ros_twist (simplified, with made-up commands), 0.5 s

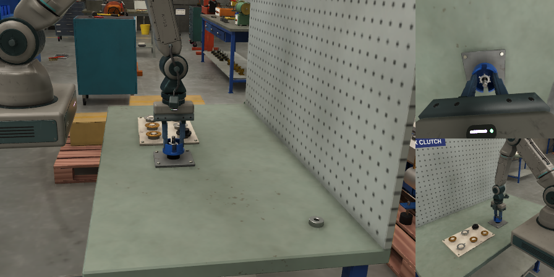R 455 -5 54, 0 -1 -100, -100 1 0, 36. Base. Camera 316 -1242 498, 18 93 -33, 98 -18 2

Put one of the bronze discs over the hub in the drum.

twist: {linear: {x: -0.017, y: 0.066, z: 0.082}, angular: {x: 0.00, y: 0.00, z: -0.16}}
gripper: {position: 0.063}
cmd_vel: {linear: {x: 0.000, y: 0.000}, angular: {z: 0.000}}
